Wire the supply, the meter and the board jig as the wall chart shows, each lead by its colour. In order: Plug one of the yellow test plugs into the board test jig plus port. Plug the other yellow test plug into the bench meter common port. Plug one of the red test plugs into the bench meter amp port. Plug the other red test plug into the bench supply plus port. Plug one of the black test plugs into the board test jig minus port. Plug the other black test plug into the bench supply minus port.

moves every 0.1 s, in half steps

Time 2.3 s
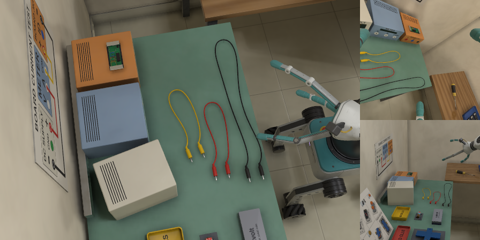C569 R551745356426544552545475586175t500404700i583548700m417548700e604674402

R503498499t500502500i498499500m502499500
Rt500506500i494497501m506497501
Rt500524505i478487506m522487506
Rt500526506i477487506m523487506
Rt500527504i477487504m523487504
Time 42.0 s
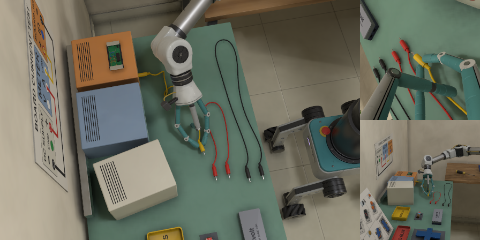C569 R508828358524573436474569568038t500553655i510505701m491506701e547765475

R499442521500540500500e518454562
R494462528500544500500
R492478533500546500500
R489490536498548499500
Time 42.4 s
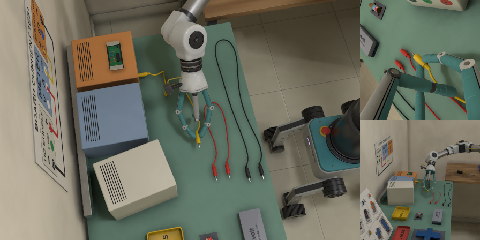C569 R506820363505573432493569573038t500553655i510505701m491506701e550758486

R488496538498548499500
R488498538500548500500
R489498536500548500500
R489498536500548500500
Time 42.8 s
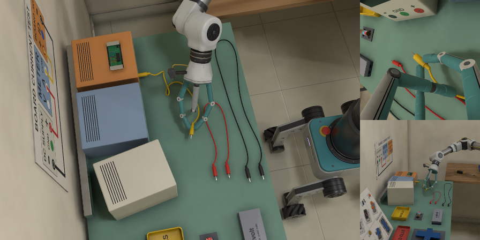C569 R502821370486572432514569571038t500553655i510505701m491506701e555752494

R490498535500548500500
R487498536500548500500e514436514
R488498534500548500500e511426504
R488498534501548498500e509418493
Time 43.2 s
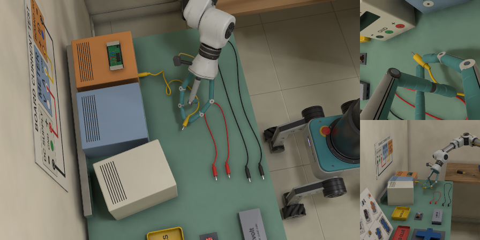C569 R498821376468572439532569564038t500553655i510505701m491506701e557742497

R490498535501548498500e507436492
R490498535501548498500e505454491
R488500534500548500500e503478497
R483498534500548500500e500488494
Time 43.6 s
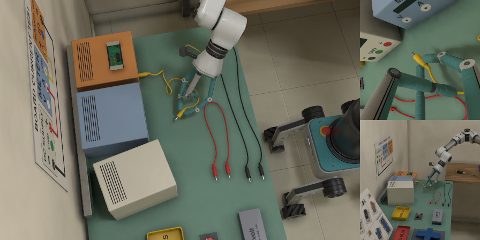C569 R495821383453572449549569553038t500553655i510505701m491506701e558732496

R484498532500550500500e495498490
R484500532502550501500e491504488
R482498532502550501500e489502483
R482498532501548503500e487506478
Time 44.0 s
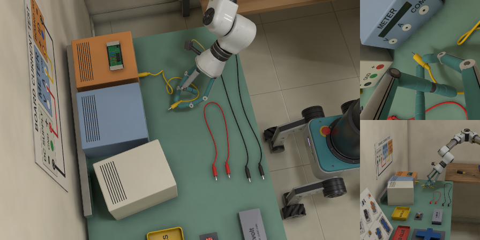C569 R491821390441572464562569538038t500553655i510505701m491506701e557732494

R479500529499546502500e485504476
R476508525499542502500
R472512520500538500500
R471520515502532501500
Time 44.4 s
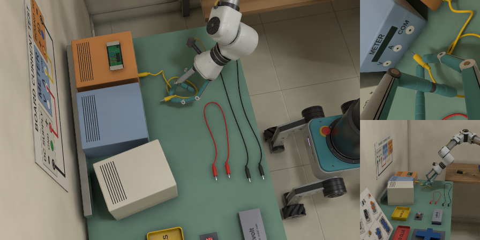C569 R486823395434572479569569522038t500553655i510505701m491506701e555733490

R469524510502526501500
R472522507502520501500
R478516503500514500500
R487508502
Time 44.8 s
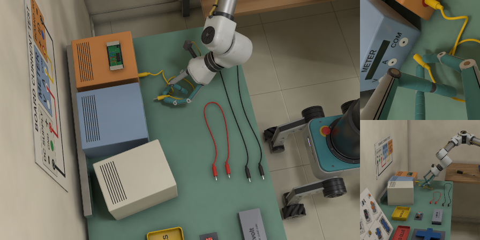C569 R481827397432572487571569515038t500553655i510505701m491506701e552736485

R494504500499504502500
hold
hold
hold
R495498496500502500500
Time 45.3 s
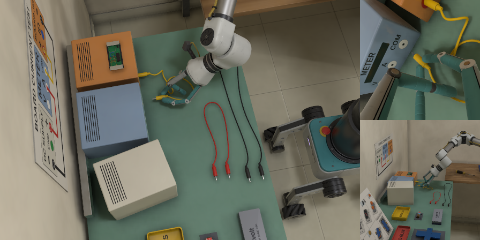C569 R480827397431572487570570514038t500553655i510505701m491506701e551737484

R488498493
R479498493500504500500
R477498492500504500500
R477498492499504502500e493500485
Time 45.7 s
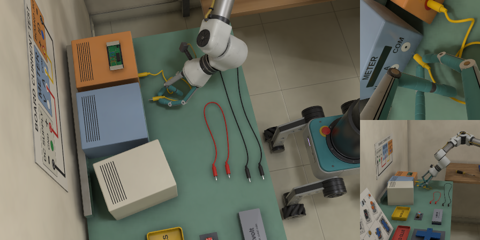C569 R477827396431572488571570512038t500553655i510505701m491506701e550737482

R477498492499504502500
R475496493
R475494493
R477494494
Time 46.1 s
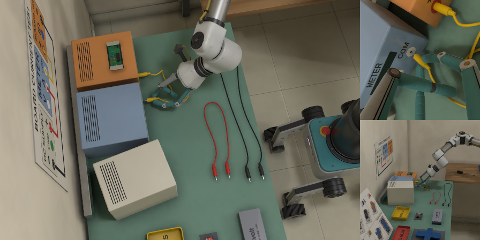C569 R473827395431571489570570511038t500553655i510505701m491506701e549737480

R481498495
hold
R492498497
hold
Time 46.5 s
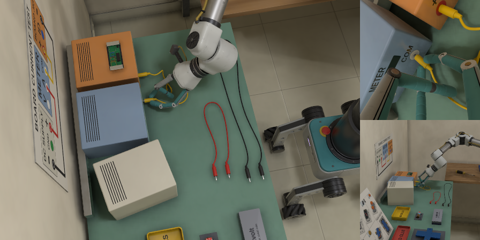C569 R471827395431571489571570511040t500553655i510508701m491508701e549737479

hold
hold
Ri505503500m495503500
Ri505503499m495502499
Rm495502499
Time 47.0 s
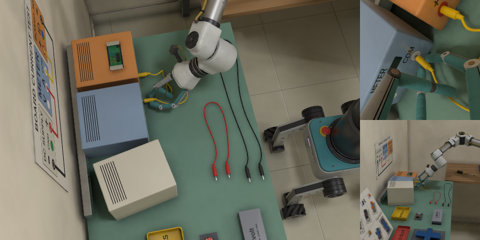C569 R470827395431571489570570511045t500553655i514510700m487510700e549737479

Ri503501500m497501500
Ri501499500m499499500
hold
Ri500499500m500498500
Ri500499500
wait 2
R504498499501500496500
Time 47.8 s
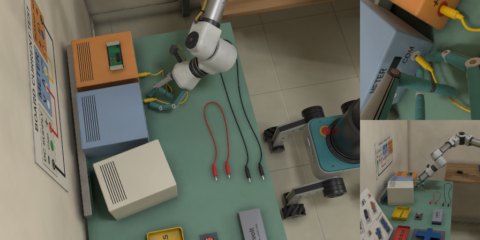C569 R470827395431571489570570511046t500553655i515509700m485509700e549738479

R508498501503500492500
R510500502502498488500
R513500500503498486500
R512500502503498486500
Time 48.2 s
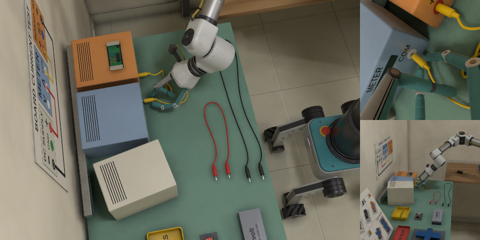C569 R472828395436576490575565512046t500553655i515509700m485509700e549737479

R513500500503498486500
R511500500503498486500
R511500500502498488500
hold
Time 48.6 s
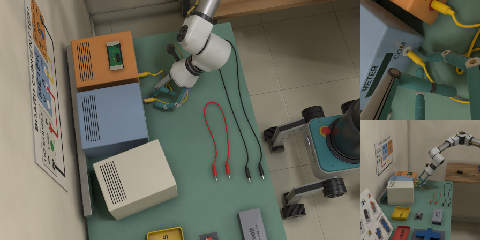C569 R474829396441581490579559514046t500553655i515509700m485509700e549737479

hold
hold
hold
Ri488493498m512493498
hold
